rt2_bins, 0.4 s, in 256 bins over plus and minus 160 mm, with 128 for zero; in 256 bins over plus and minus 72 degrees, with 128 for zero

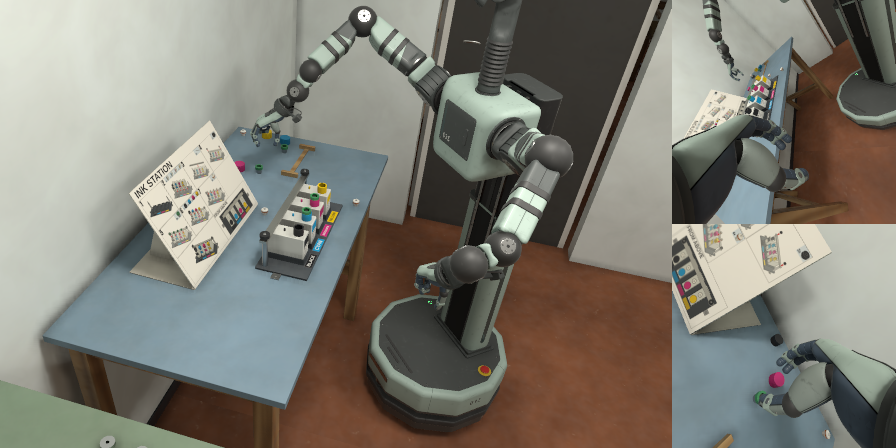R 545 -413 968, 0 0 -100, 94 -34 0, 42, tips 13 12 104, 20 66 105, 5 66 105, -8 34 55. L 454 428 1011, 0 0 -100, 0 100 0, 39, tips 13 -14 105, 20 -65 105, 5 -65 105, -8 -34 56. Base. Camera 1071 1144 1864, -37 -72 -59, -91 41 7

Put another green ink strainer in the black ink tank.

0 134 85 81 128 128 135 122 128 128 128 128 128 128 128 128 128 128 128 128 128 128 128 128 128 128 134 128 128 128 128 128 128 128 128 128 128 128 128 128 128 128
